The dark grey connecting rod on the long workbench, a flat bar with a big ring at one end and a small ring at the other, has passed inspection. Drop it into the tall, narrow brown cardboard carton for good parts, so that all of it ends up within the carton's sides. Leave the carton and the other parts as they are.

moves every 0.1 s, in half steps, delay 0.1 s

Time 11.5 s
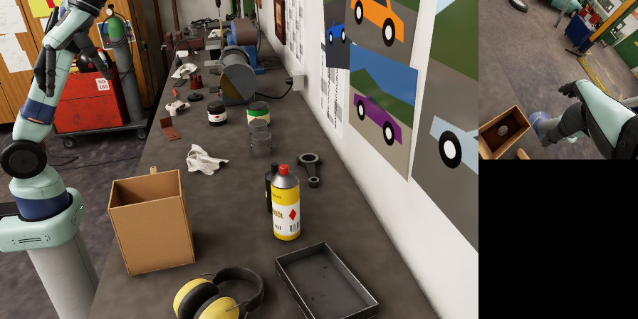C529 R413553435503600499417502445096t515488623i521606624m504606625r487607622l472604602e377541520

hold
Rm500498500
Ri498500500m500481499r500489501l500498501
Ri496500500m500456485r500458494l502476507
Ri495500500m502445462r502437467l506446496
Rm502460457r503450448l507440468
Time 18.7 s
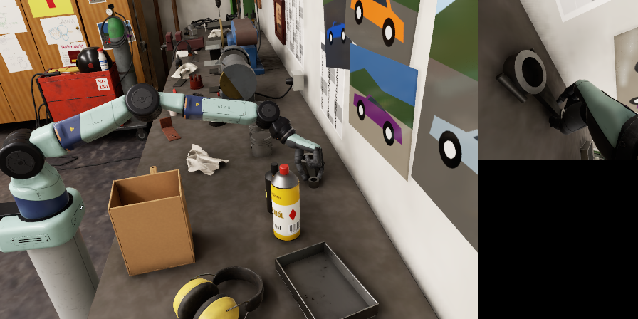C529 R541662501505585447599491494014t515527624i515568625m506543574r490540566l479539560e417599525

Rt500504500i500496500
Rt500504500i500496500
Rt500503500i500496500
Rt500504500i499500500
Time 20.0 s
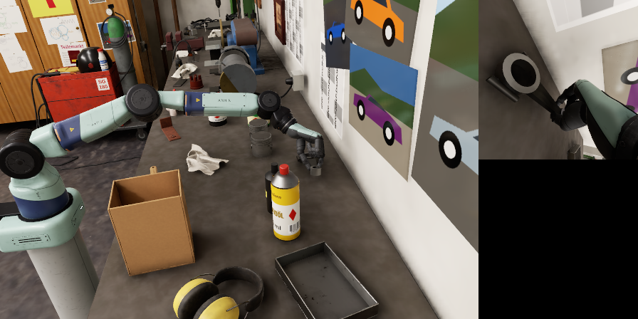C529 R543652502505580440600494501003t516535624i516562625m506544569r490540561l479540555e417599523

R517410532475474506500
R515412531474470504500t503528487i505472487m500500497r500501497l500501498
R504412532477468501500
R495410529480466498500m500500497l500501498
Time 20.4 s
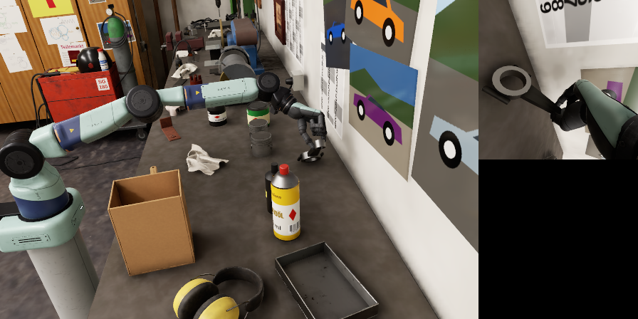C529 R546634508515569429598500520003t516535624i517561625m506544566r491541558l479541553e417596523

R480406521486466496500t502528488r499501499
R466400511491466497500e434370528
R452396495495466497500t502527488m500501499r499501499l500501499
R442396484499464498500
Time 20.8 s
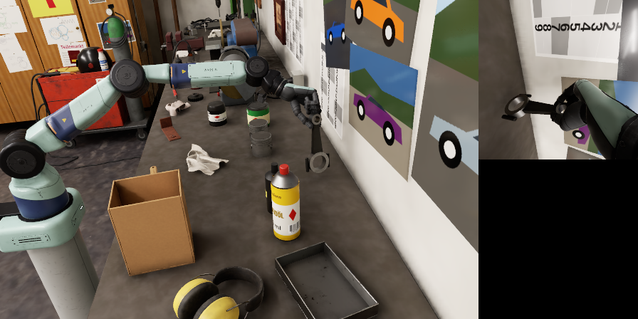C529 R542617510531563429592500540002t516536624i517561626m506544563r490541557l478541551e406574528

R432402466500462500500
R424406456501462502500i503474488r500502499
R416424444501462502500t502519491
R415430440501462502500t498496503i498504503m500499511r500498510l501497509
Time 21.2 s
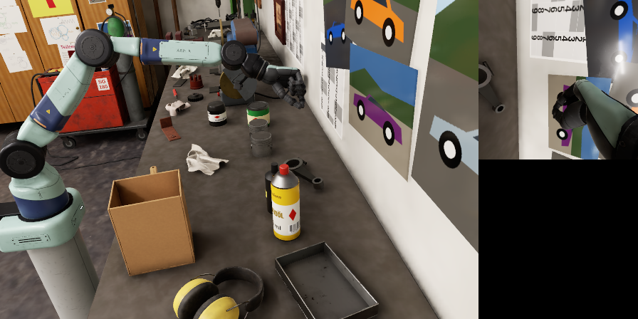C529 R530600503547563438580500560000t516543621i517552623m506545563r490543556l478542551e391549515

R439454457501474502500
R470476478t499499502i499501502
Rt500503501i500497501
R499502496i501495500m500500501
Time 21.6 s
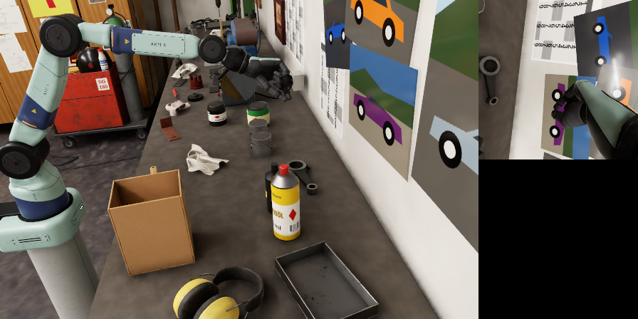C529 R522594498554563444572500569000t515541624i516555626m506544574r490540566l479539560e382541503

Rt501509497i502490496m500500499r500500499l500500499
R502504499t501511496i502487495
R509520495503506503500t500499499i500501499
R520540491506512506500t500482501i499518501m500500501r500500501
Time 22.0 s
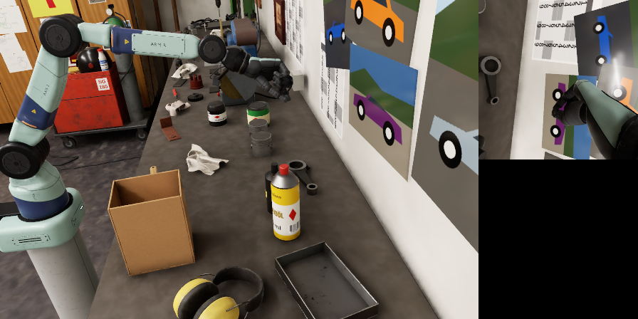C529 R523595498553564444573500568000t515542624i516553625m506544573r490540565l478539559e383541503

R529566486511520509500t501475501i499528501l500500501
R535584484514526510500t500474500i499521500
R537604484514532510500i499513499
R537614485511534507500
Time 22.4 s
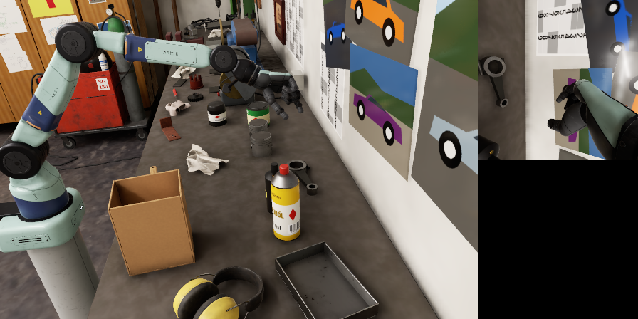C529 R528609495540571442582500557031t515515625i515578626m506544574r490540566l478539560e393549508

R534620487508538504500
R532622487505538503500
R528622491503536501500
R526618489502532499500
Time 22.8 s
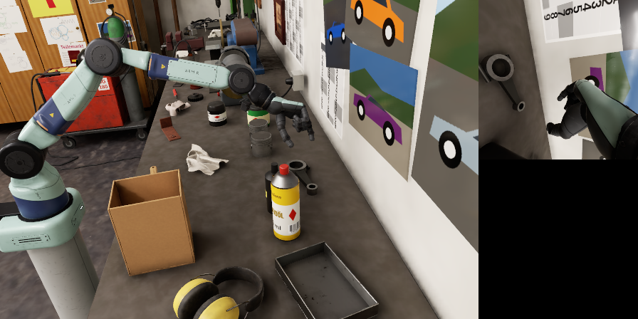C529 R533631492524575438593501537035t515512624i515581626m506544574r490540566l478539560e404565519

R521606493500528500500
R516590492499522498500
R509566497
R505542496499506498500
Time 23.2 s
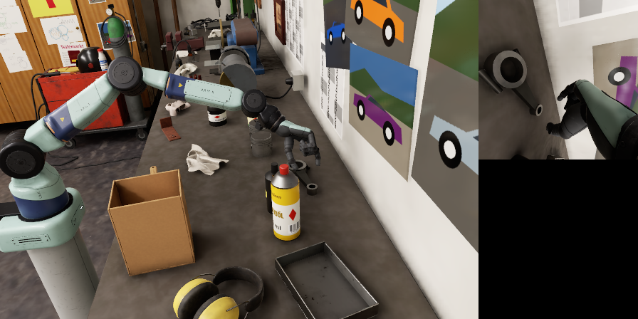C529 R536648491515575435597500523035t515512624i515581626m506544574r490540566l478539560e410580526

R504520499
R502508499500502500500
hold
hold
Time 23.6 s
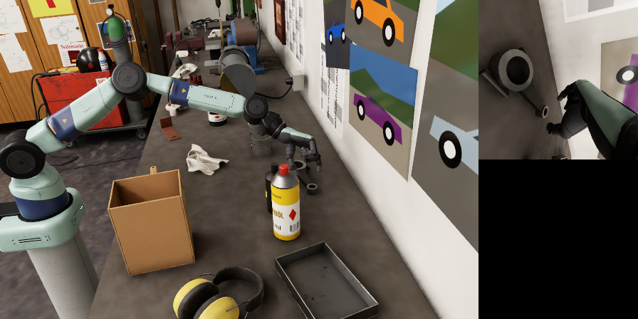C529 R536651491515575435598500522035t515512624i515581626m506544574r490540566l478539560e411582526

hold
R500512500t500506500i500495500
R500526500
R500542500i500495500
R500548500t500504500i500494500
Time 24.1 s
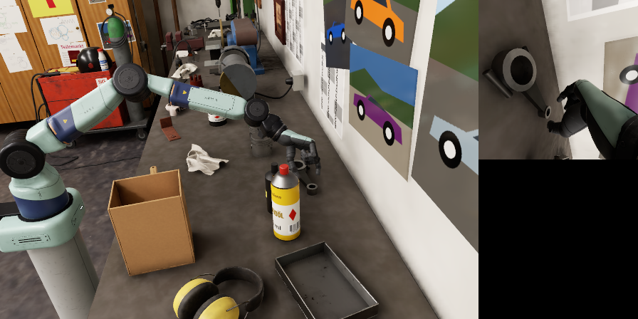C529 R536653491515575435598500522028t515517624i515577626m506544574r490540566l478539560e411583526

R500546500t500504500i500494500
R501540502i500494500
R501526502t500504500i500494500
R501516502t500504500i500494500
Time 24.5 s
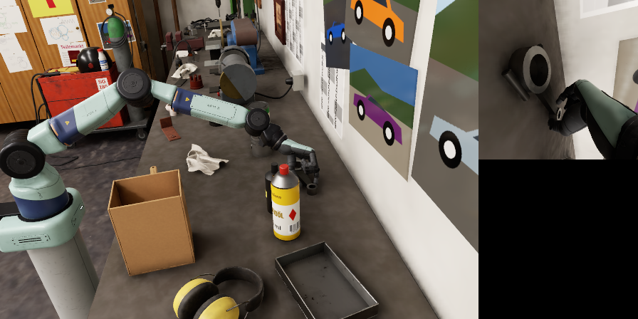C529 R536661491515575435598500522021t515521624i515570626m506544574r490540566l478539560e413588527

R500508500t500504500i500494500
Rt500504500i501494500
Rt500504500i501493500
Rt500505500i500498500
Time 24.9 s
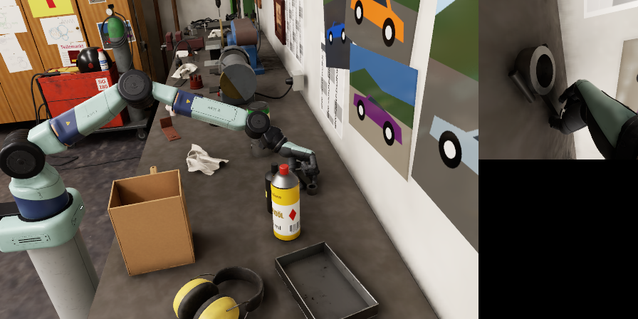C529 R536663491515575435598500522013t515526624i515564626m506544574r490540566l478539560e413589528

Rt500505500
Rt500505500
Rt500505500i500500499
Rt500505500
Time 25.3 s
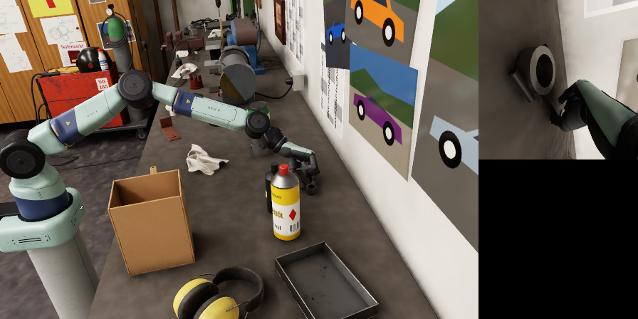C529 R536663491515575435598500522007t515531625i515563626m506544574r490540566l478539560e413589528

Rt500505498i501492498
Rt501516494i503481494m500500497r500500497l501501498
Rt503526489i505471488
R500496500t503525490i505474489m500500497r500500497l501501497
R501484504498500501500t502517494i503483494m500500497r500500497
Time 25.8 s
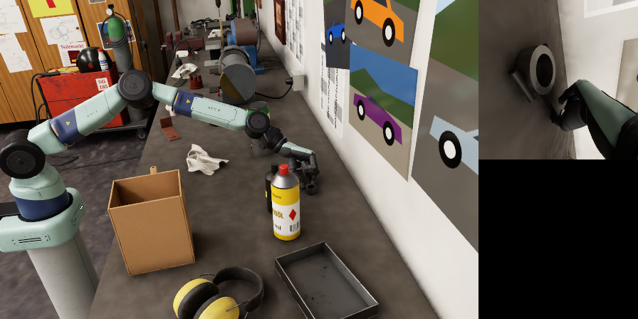C529 R536663491515575435598500522004t515533624i516560625m506544572r490540564l479540558e413589528

R501464510496498499500t501513496i502487496m500500497l501500498
R503440520495494497500t501514495i503486495m500500497r500500497l500500498
R502422531493488498500t501517494i503482493m500500497l500500498
R501414542493484498500t501520493i503479492m500500497r500501497l500500498
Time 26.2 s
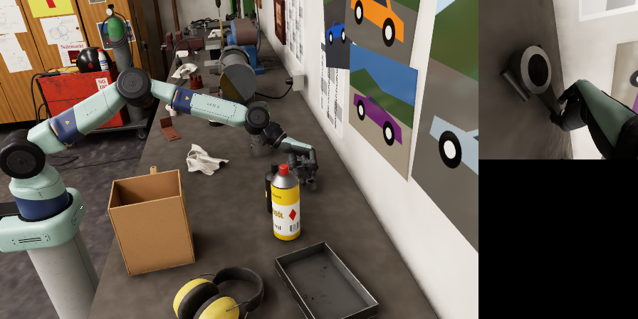C529 R536658492516573434597500523005t516533624i516560625m506544568r490540561l479540555e412587528

R499410553491482499500t501523491i503477490m500500497r500501497l500501498
R494414565491480497500t502526490i504475489m500500497l500501498
R488418571491476497500t503528488i505472487r500501498l500501498
R480420568491474497500i501471486m500501498l500501498
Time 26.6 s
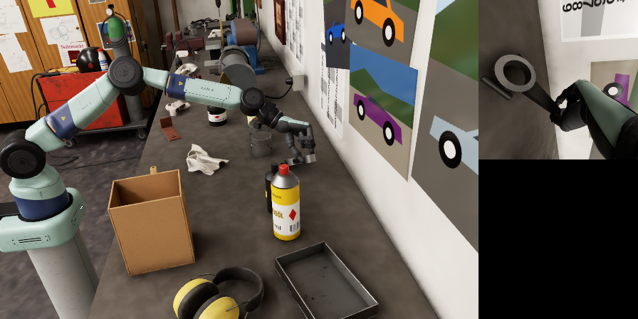C529 R537642501524570432594500533004t517533624i520560626m507544565r490541558l478541553e407578530

R473416559491472497500r500501499
R465410546492470496500i505472487r500501499
R457402529494468496500
R449394504497468497500
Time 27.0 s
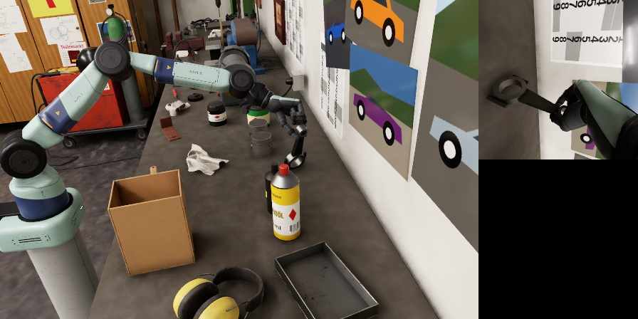C529 R533628512537565433587500549004t517534624i516560625m507545563r490542556l478542551e399566532

R441392488499468498500
R431394470500466500500
R424400456500464500500
R422406442500464500500e416418349
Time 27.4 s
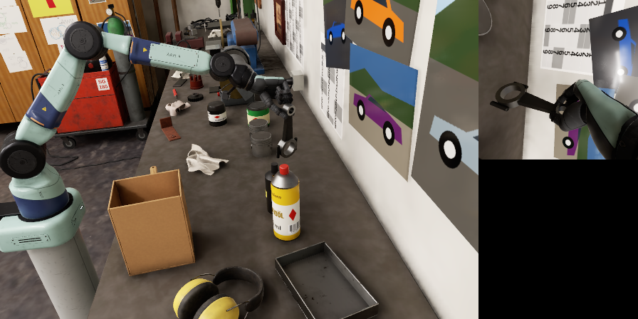C529 R522608510552563443574500567003t518534624i517560625m507545563r490542556l478542551e383542511

R419414434501466502500e416436355
R423426435501468502500e420454367
R428440435503470501500e426470379
R434450435502472499500e432482390
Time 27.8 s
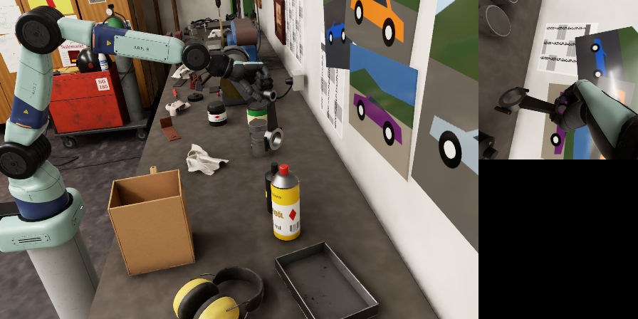C529 R508594500563563454559501581003t518534624i517560625m507545563r490542556l478542551e369533487

R436454433502474499500t499527488r500501500
R435458431501474502500
R429460427501472502500
R424460416503468503500
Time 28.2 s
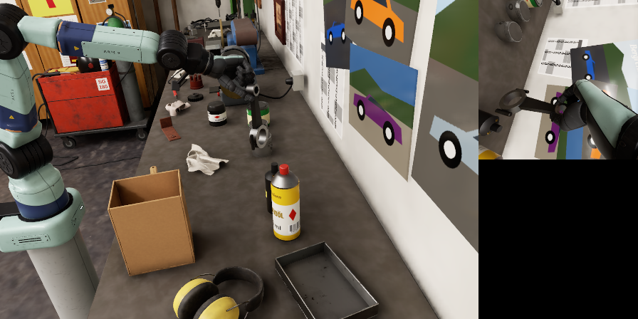C529 R498587490569563463547501588003t517534624i517560625m507545563r490543556l478542551e359531475

R417460408503466503500
R412460401504464505500
R410464399504464507500
R408466396505464509500
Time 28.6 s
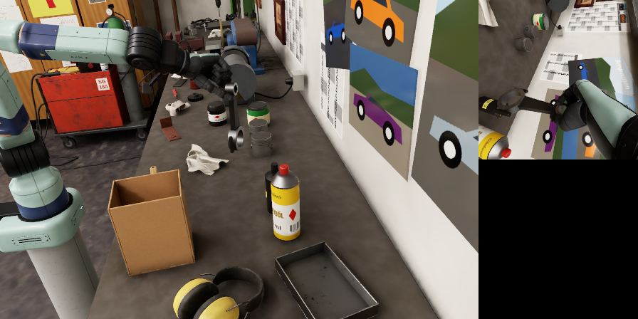C529 R482580474574564480525501597003t517534624i517560625m507545563r490543556l478542551e344531462

R408470394504464511500
R407474392504464511500
R410478393502464512500
R410480393501466510500
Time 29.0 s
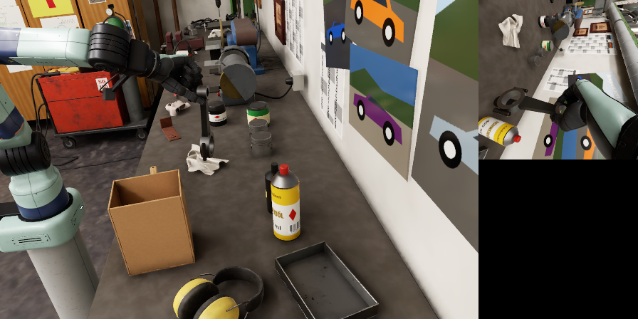C529 R468576459573568495506501600003t517534624i517560625m507545563r490543556l478542551e339533456

R413484398501468508500
R420486406502476506500
R432490422502482506500
R449492443
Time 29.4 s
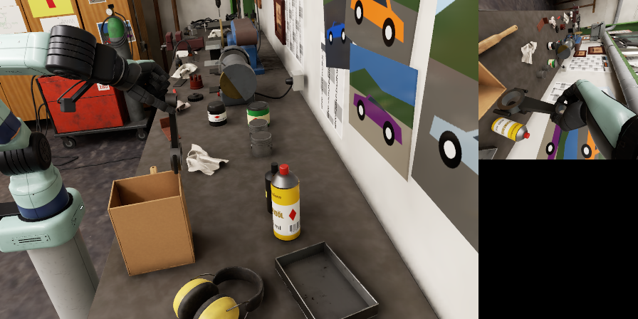C529 R451573440570571509486501599003t517534624i517560625m507545563r490543556l478542551e335537446

R466494463
R483498480503498501500
hold
hold
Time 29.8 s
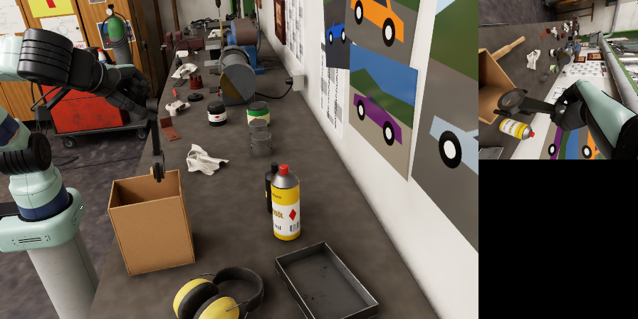C529 R446572434568572512483500599003t517534624i517560625m507545563r490543556l478542551e334538445

hold
R499516498499500496500
R499538498500500494500
R499568498501500491500
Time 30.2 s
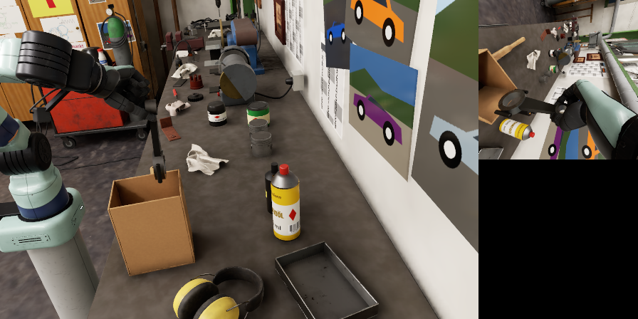C529 R446574434569571512482500598003t517534624i517560625m507545563r490543556l478542551e333539444

R500588500503500491500
R500604500502500493500
R500612500501500496500
R498614501
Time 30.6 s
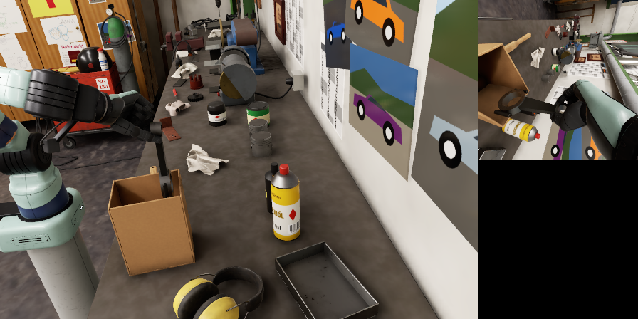C529 R446590434573567513482500598003t516534624i517560625m507545563r490543556l478542551e331542440

R497612499
R498606501
R498598501
R498584501
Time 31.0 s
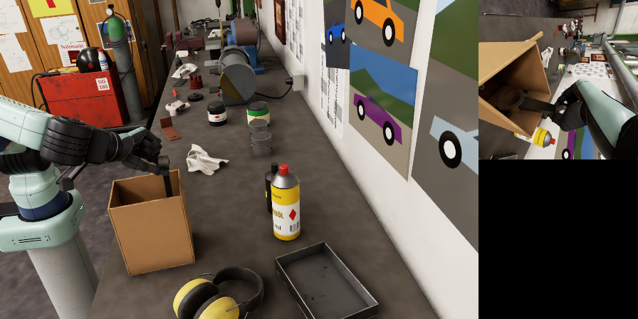C529 R446608434573567513482500598003t517534624i517560625m507545563r490543556l478542551e332545435

R498572501
R498556501e501528470
R498544501e495534466
R500528500e490532470
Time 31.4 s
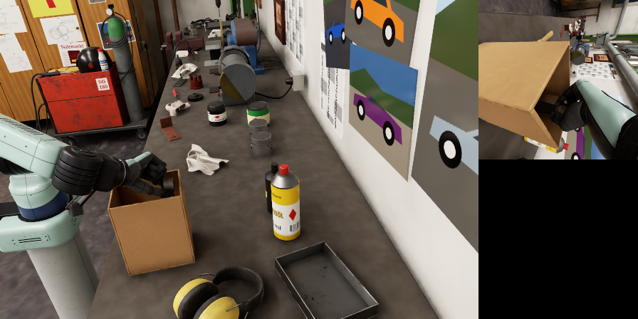C529 R446622434573567513482500598003t517534624i517560625m507545563r490543556l478542551e333550429

R500516500e491524478
Re494514487
R497502499
hold
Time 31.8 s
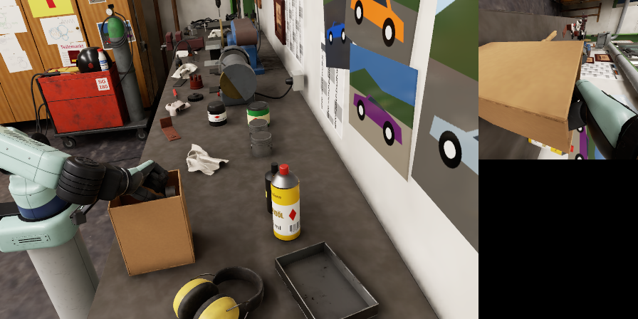C529 R446627434573567513482500598003t516534624i517560625m507545563r490543556l478542551e331555425

hold
hold
R500500500t501520492i503478491
Rt500507498i501492498
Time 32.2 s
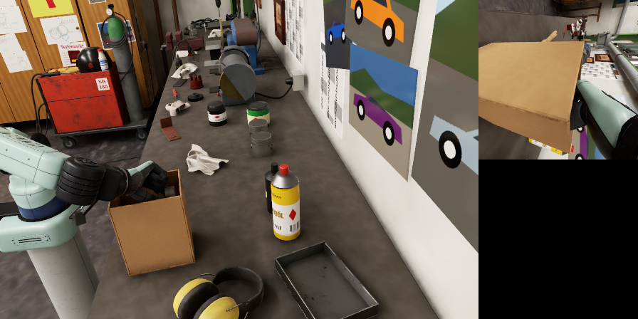C529 R446627434573567513482500598003t516534624i517560626m507545563r490543556l478542551e331555424

Rt500499500i499501500
Rt500497500i499503500
Rt500496500i500505500
Rt499483500i499517499m500499505r500498503l501498504
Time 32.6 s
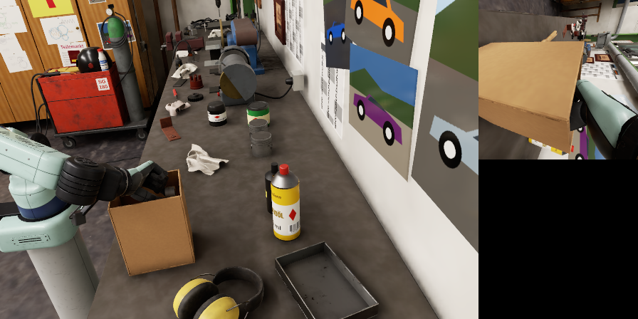C529 R446627434573567513482500598009t517531624i517563626m507545563r490543556l478542551e331555424

Ri499515499m500499506r500497504l500499503
Rt499489500i499509500m500500506r500499505l501498506
Rt499497500i499502500m500500506r500499503l500499503
Rm500499505l500500503
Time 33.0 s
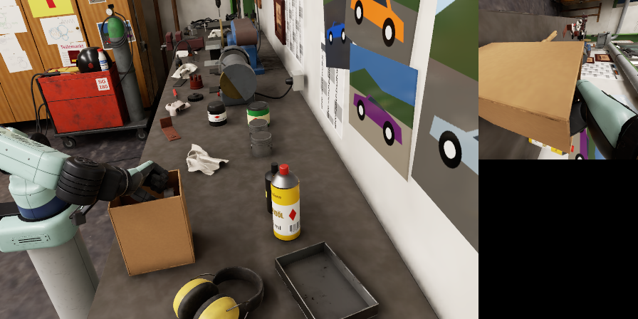C529 R446627434573567513482500598030t515516624i515577625m507544570r490541561l478539556e331555424

R500498500m500499505r500500502l500500502
R501488502r500500502
R500472500r500500502
R500452500r500500502l501500501
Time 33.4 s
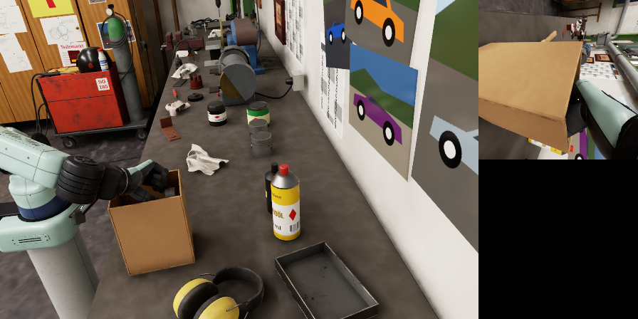C529 R446625434573567513482500598029t515516624i515577625m507543575r490540564l478539558e330554425

R498436501r500500502
R496418501r500500502
R490404501m500500499
R484396501
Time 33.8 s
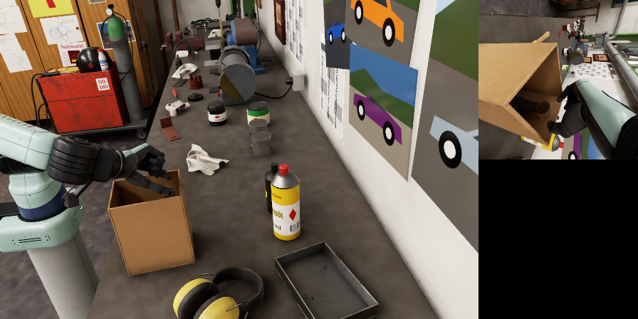C529 R445611434573567513482500598029t515516624i515577625m507543575r490540566l479539559e328549430

R476394504
R466400505
R456408508
R452426508e466466551
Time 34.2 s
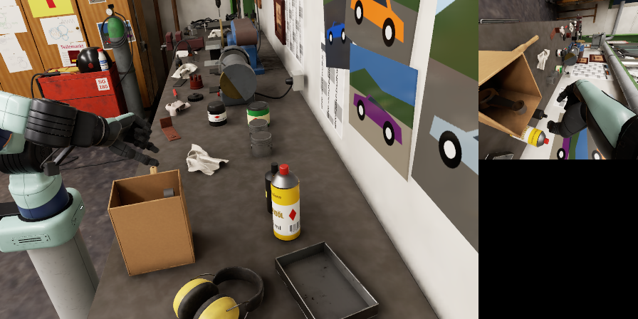C529 R440593435573567513483500598029t515516624i515577625m507543574r490540566l479539559e323543439

R452442508e469470546
R460462505e474480536
R470476504e480488523
Re491494511
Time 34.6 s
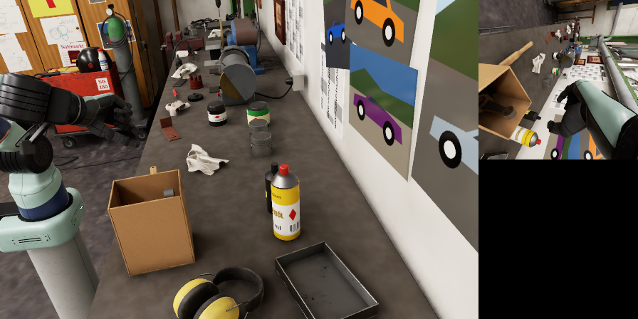C529 R432585436573567513483500598029t515516624i515577625m507543574r490540566l479539559e318538446

R494496502
hold
hold
R500500500
